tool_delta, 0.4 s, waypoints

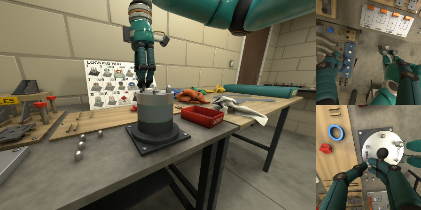R -44 15 317, 0 100 0, 46 0 -89, 0, tips 0 -10 145, 12 8 147, -12 7 147. L -460 -242 -172, 0 100 0, 77 0 64, 126, tips 0 75 145, 12 -74 147, -12 -74 147. Base. Head -40 15. Camera 1020, 0 26 97, 100 0 0

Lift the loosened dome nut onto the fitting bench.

R499500499500500495499t500510495i500493497m500493497 L500500500 B500500500
